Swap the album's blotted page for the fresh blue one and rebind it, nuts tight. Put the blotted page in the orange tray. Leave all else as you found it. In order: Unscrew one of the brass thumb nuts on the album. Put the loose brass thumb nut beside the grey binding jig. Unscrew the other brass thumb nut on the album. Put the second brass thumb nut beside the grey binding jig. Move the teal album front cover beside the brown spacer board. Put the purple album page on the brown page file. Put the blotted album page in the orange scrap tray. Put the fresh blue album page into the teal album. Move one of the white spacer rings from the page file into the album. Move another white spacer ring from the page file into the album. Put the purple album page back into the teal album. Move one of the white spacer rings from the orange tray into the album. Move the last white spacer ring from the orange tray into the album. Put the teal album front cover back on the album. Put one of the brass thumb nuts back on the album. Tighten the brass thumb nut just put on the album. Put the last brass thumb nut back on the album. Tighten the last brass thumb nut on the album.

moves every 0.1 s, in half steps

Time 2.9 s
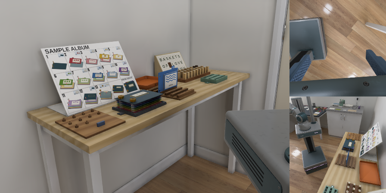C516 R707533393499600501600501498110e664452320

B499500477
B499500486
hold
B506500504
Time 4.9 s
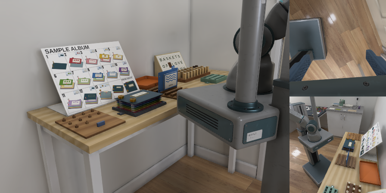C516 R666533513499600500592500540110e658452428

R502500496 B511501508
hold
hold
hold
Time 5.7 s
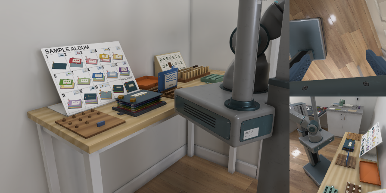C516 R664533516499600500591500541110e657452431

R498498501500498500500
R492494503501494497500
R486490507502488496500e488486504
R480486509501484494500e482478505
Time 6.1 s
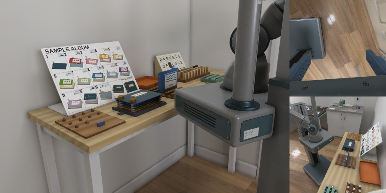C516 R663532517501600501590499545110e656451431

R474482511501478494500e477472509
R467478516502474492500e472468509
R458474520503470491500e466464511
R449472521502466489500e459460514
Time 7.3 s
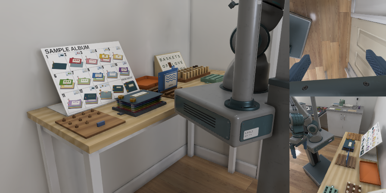C516 R622516534520597515561476575110e623425445

R347476550523534506500e397464538
R341484545524540510500e397472535
R337494535523544516500
R333504526523546518500
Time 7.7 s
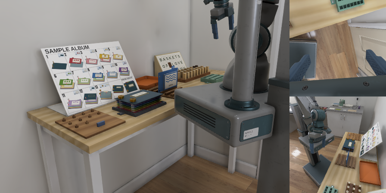C516 R591513542520595524580470552110e601419452

R331514516520546522500
R330522501519546523500
R334530489515548526500
R341538479513548525500
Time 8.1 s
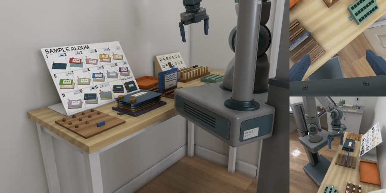C516 R557517544515594531596478519110e580418456

R349544469508550526500
R361546461507550527500e420514507
R372544455504552527500e431516506
R383544450501552526500e441516507
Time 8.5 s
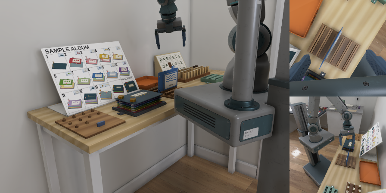C516 R528526536510595531598495484110e562421458

R391542444498554526500e446516506
R401540442497554524500e453516506
R412538440495552521500e459516507
R418536438492550520500e463516506
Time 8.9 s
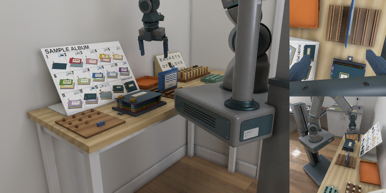C516 R508535525506596526585508448110e552424459

R424532436491550518500e467514508
R430532434490550517500e469514507
R435530435490548514500e471514508
R443530435489544512500e474514508
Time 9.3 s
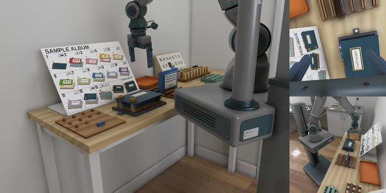C516 R493542512503598518561512422110e545427460

R448526436488542511500e477514509
R452524438489540508500e479512508
R456522440490538507500e479512508
R463520443489534505500e483510507
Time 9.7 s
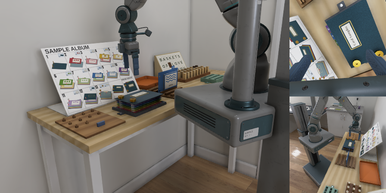C516 R483547499502599510536509407110e540430461

R469518448489532505500e485510506
R472514453491528504500e486510505
R477512460492524503500e489508505
R483510465494520502500e491506504
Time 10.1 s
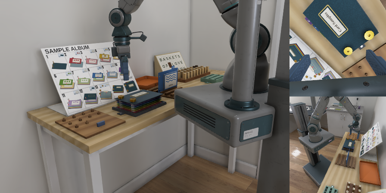C516 R477550490500600504516504401110e537432462

R486508473494516502500e491506504
R488506479496512501500e493504505
R491504484496508501500
hold
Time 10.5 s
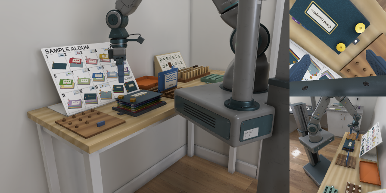C516 R475552485500600500507500400110e536433463

R499500496500502500500
hold
hold
hold
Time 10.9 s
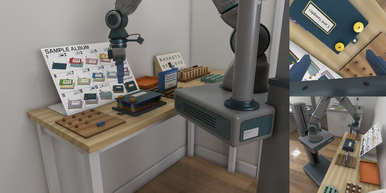C516 R475552485500600500506500400110e536433463

R501506502498500501466
R501516502
R501530502
R500538500
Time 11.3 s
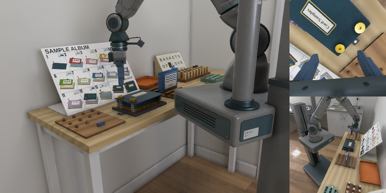C516 R475556485500600500506500400076e534434464

R500534500
R500524500
R500512500
hold
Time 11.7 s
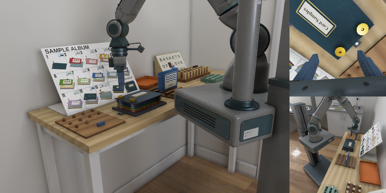C516 R475560485500600500506500400076e531436465

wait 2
R499510498500502500464
R497524495
R493540493500504500500
R492546491500504500500
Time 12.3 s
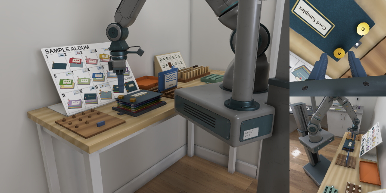C516 R474564484500600500504500400040e528438465

R494540495e471522493
R496528498e479516490
hold
R500504500500500500460
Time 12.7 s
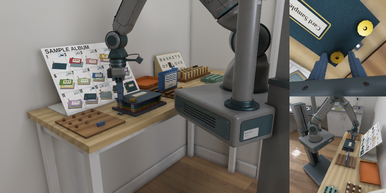C516 R473570483500600500503500400040e524442464

hold
hold
hold
R503500501500492500500
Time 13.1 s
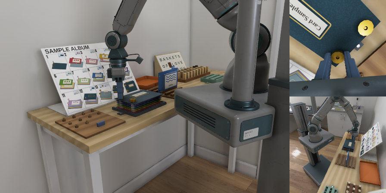C516 R473570483500600500503500400025e524442464

R501500502500450500500
R501500502500404500500
R502500503500378500500
R502500503500372500500
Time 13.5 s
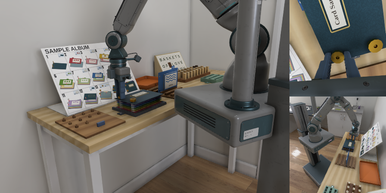C516 R473570483500600500563500423025e525442469

R501500502500372500500e516502547
R501500504500372500500
R501500504500372500500
R501500504500372500500
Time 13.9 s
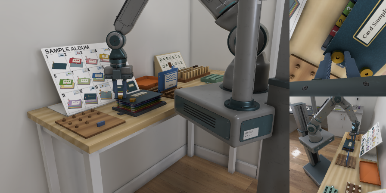C516 R473570483500600500600500501025e528443478

R501500504500372500500e517510549
R502500506500372500500
R500500507501372502500
R500500507503372501500e515516550
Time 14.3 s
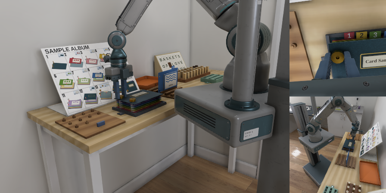C516 R473570483500600499561501579025e531445487

R499500506502372499500
R499500506502374499500
R499500506502372499500
R499500506502372499500
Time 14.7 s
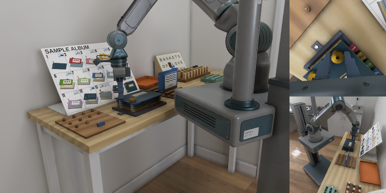C516 R473570483500600499477501597025e534449497

R499500506502372499500e517530549
R499500506502372499500
R499500506500372500500
R499500506500372500500
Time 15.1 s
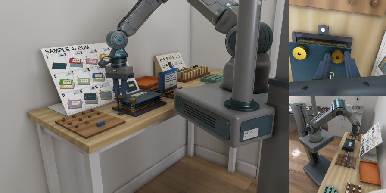C516 R473570483500600499410500543025e537455506

R501500504502372499500e514536544
R501500504502372499500
R501500504502372499500
R502500506502372499500
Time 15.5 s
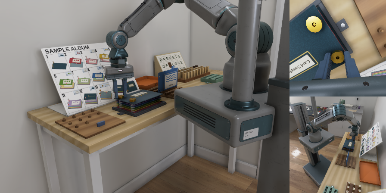C516 R473570483499600499410499456025e540462514

R502500506502372499500e508540533
R502500506502372496500
R505500507502372496500e509540530
R505500507503372498500e508538526
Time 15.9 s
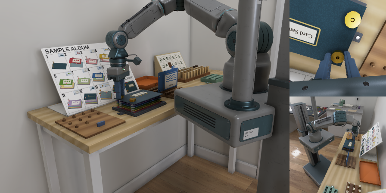C516 R473570482499600499478499402025e541470520

R504502509503374498500e507536524
R504502509503382498500e506530520
R504502509503422498500
R505502511503468498500
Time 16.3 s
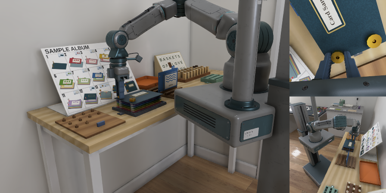C516 R473570482499600498544499410025e543476525

hold
hold
R501500502500500500500
hold
hold
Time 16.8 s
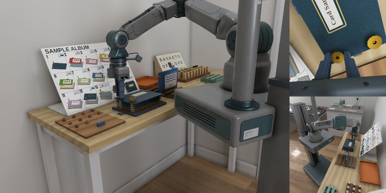C516 R473570482499600498546499411025e543476525

hold
R500500500500500500500
hold
hold
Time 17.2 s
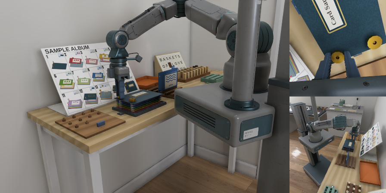C516 R473570482499600498546499411025e543476525

hold
R501500502502510499510
R503500505503550498500
R504502509502594499500
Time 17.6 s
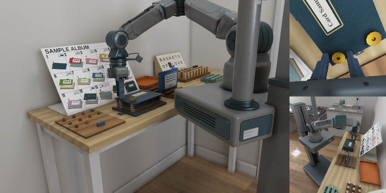C516 R473570483500600500526500403035e542475524

R502500506500620500500e496468481
R501500502499626503500
R502500499499628503500e493468476
R502500499498628501500
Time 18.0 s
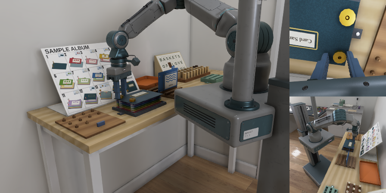C516 R473570483500600500442500419035e541468519

R500500500498628501500
R500498500500628500500
R501498497500628500500e489464466
R501498497499628503500
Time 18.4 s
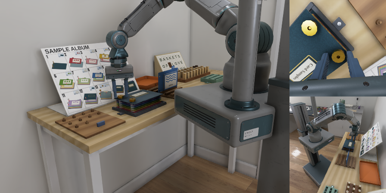C516 R473570483500600500400500494035e539461513

R500500500499628503500
R501500502500628500500
R500500500498628501500
R500500500498628501500e489472459
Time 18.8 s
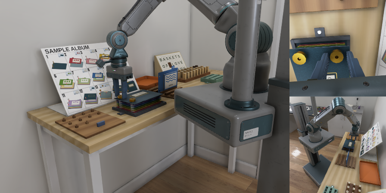C516 R473570484500600500433500574035e537453504

R502498499498628501500
R501498497500628500500
R501500497500628500500
R501500497500628500500e485480457
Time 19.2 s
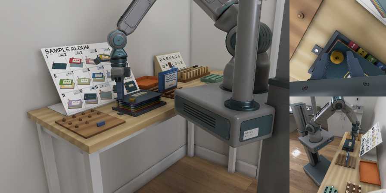C516 R473570483500600500517500599035e534448495

R500500500498628501500
R500500500498628501500
R499498498501628502500
R501498497500628500500
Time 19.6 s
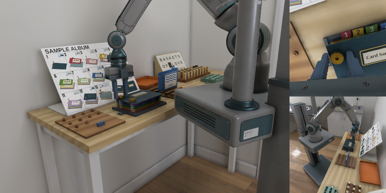C516 R473570483500600500587500548035e531444486

R501500497500628500500
R502500499498616501465
R500500500500538500500e497498492
R503500501500444500500
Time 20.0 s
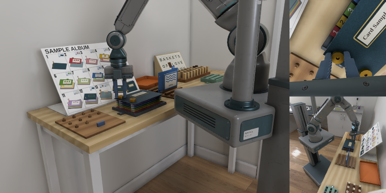C516 R473570483500600500600500500023e528443478

R499498503500386500500
R499498503502372499500
R499498503502370499500
R502500503502372499500e517518552
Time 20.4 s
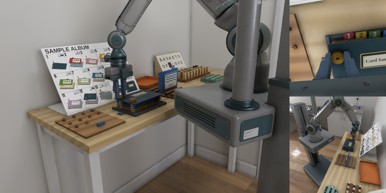C516 R473570483500600500564500577023e531445487

R502498503502372499500
R502500503502372499500
R502500503502372499500
R502500503501372497500e515528550
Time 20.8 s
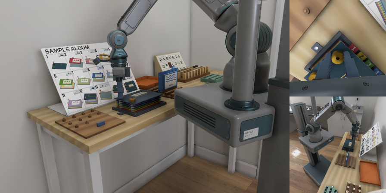C516 R473570483499600500479500598023e534449497

R502500503502372499500
R501500504502372499500
R502500503502372499500e513532547
R502500503502372499500
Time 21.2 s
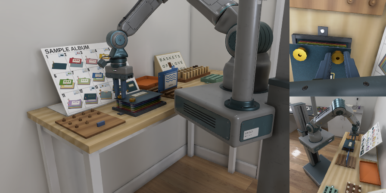C516 R473570483499600499411500545023e537455506

R502500506502372499500
R502500506503372498500e512538538
R502500506503372498500
R502500506502372499500
